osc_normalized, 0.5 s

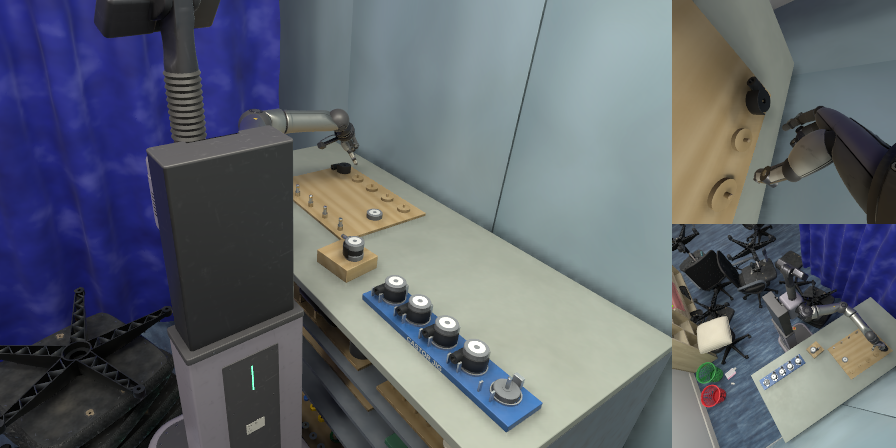R 379 -685 105, -24 -38 -89, 85 -53 0, 45, tips 13 0 105, 13 78 106, 5 36 62, -8 34 55. Base. Camera -845 316 763, 68 -52 -51, -59 -81 4

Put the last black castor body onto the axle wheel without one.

[0.401, -0.114, -0.209, -0.053, 0.023, 0.363, -0.12, 0.000, 0.000, 0.000, 0.000, 0.000, 0.000, 0.000, 0.000, 0.000, 0.000, 0.000, 0.000, 0.000, 0.000, 0.000]
